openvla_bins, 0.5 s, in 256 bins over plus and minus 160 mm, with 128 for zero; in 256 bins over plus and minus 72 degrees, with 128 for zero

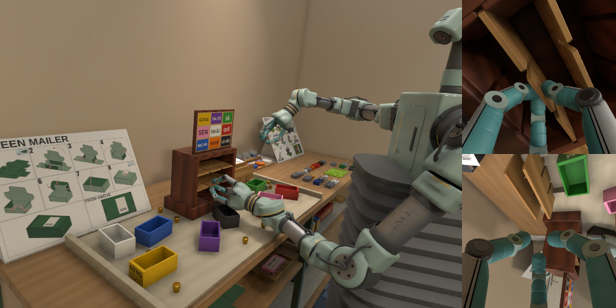R 147 -68 1239, -68 74 1, 15 15 -98, 23, tips 0 -20 147, 17 10 147, -17 10 147. L -58 109 997, -79 -29 54, 17 -95 -27, 2, tips 0 11 147, 4 -5 146, -7 -5 144. Base. Camera 456, 9 -97 -24

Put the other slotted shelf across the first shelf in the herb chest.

124 131 128 127 130 125 42 128 128 128 128 128 128 128 128 128 128 128 128 128 128 128 0 128 129 129 129 127 130 127 127 129 128 128 128
